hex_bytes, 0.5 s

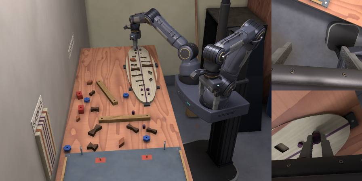R -23 1027 2231, 0 100 0, 42 0 91, 18. L 304 771 1103, 0 100 0, -33 0 95, 110. Base. Camera 1080, -1 54 84, 100 2 0

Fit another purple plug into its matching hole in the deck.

7EC7F2801800800800EBB800800800800800800000800800800
